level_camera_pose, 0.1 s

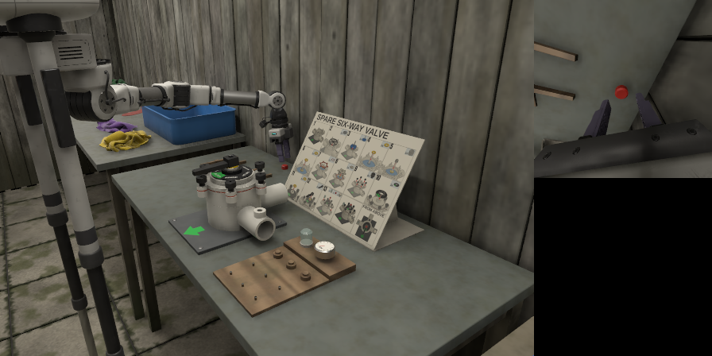R 53 502 1498, 13 99 -7, 45 0 89, 44. Base. Camera 1310, -1 37 93, 100 3 0
R513625625513599493545500589044 B500500500

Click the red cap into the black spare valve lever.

R513628624
